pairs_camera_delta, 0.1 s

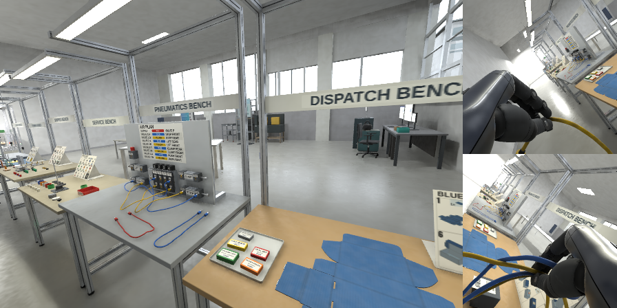R 1108 133 -40, -42 66 62, -55 -73 41, 0, tips 12 41 125, 18 54 126, 4 57 125, -13 50 122, -28 51 109. L 817 202 -309, -42 66 63, 55 73 -41, 0, tips 17 -40 126, 23 -55 127, 4 -55 124, -13 -49 122, -27 -51 109. Base. Camera 1416, -6 -98 -19

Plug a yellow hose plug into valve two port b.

R: position x=+0 y=+0 z=+0 grip=+1 thumb thumb_x=+7 thumb_y=+28 thumb_z=-12 index index_x=+2 index_y=-16 index_z=-7 middle middle_x=+1 middle_y=-6 middle_z=-3 ring ring_x=+0 ring_y=-2 ring_z=-1 | L: position x=+0 y=+0 z=+0 rotation rx=+0.1 ry=+0.0 rz=-0.1 grip=-1 thumb thumb_x=+2 thumb_y=-31 thumb_z=-14 index index_x=-3 index_y=+17 index_z=-7 middle middle_x=+0 middle_y=+4 middle_z=-2 | base forward=+3 left=+50 turn_left=-4.1
